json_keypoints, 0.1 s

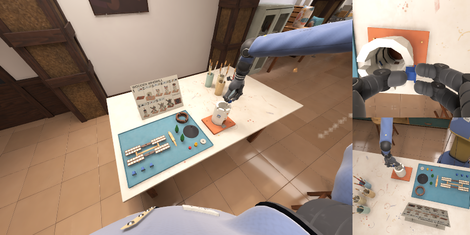R 806 -443 225, 0 0 -100, 41 -91 0, 11, tips 0 -18 159, 15 15 160, -15 15 160. Base. Head -3 47. Camera 136 -11 784, 68 -3 -74, -5 -100 0
{"arm": {"points": [806.8, -443.0, 344.6, 800.0, -429.5, 224.6, 812.5, -457.4, 224.7], "thumb": [0.0, -17.8, 158.6], "index": [15.2, 15.3, 160.2], "middle": [-15.2, 15.3, 160.2]}, "base": [0.0, 0.0, 0.000], "head": [-0.048, 0.821]}

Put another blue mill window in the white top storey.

{"arm": {"points": [807.0, -443.0, 340.8, 802.4, -434.4, 220.8, 810.6, -452.7, 220.8], "thumb": [0.0, -11.9, 155.3], "index": [15.2, 9.4, 157.3], "middle": [-15.2, 10.5, 158.2]}, "head": [-0.045, 0.821]}
